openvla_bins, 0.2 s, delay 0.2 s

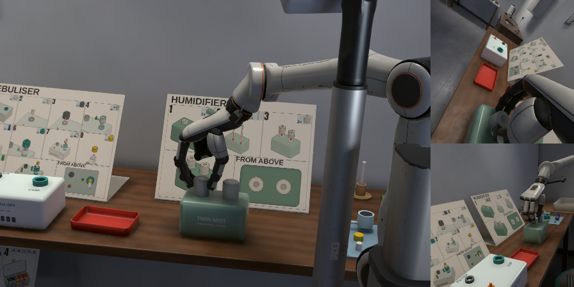R -34 90 1516, -4 95 32, -91 -16 38, 30, tips 21 40 176, 33 90 176, 9 92 176, -14 61 80, -31 60 72. Camera 688, 5 -95 -31

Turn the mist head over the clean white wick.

128 128 128 131 76 110 28 128 128 128 128 128 128 128 128 128 128 128 128 128 128 128
